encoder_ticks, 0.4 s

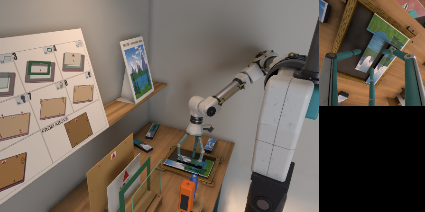R joints 78 70 -119 123 67 -53 -40, 387 -304 35, -2 14 -99, -15 98 15, 74, tips 0 -45 199, 36 22 199, -37 22 200. Torso joints 524. Base. Camera -25 639 775, 50 -77 -40, -83 -56 3
2933,2848,691,3447,2814,1443,1588,74,0,-45,199,36,22,199,-37,22,200,524,0,0,2048

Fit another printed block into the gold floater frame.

2926,2859,705,3427,2899,1498,1510,74,0,-44,199,38,22,199,-38,22,199,524,0,0,2048
